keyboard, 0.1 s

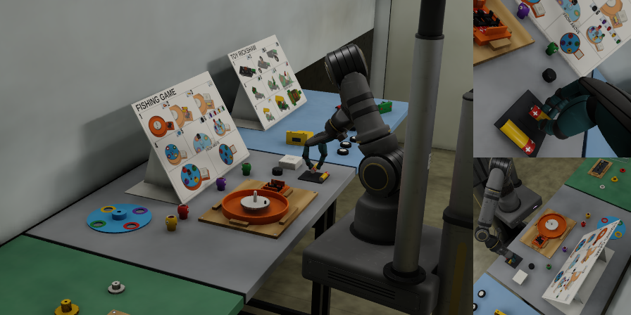R 231 725 1803, 0 100 0, -91 0 42, 9, tips 13 28 104, 20 48 106, 6 50 105. Base. Camera 761, 0 36 93, 100 0 0

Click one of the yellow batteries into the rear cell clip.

> a13 r14 s13 e1 x9
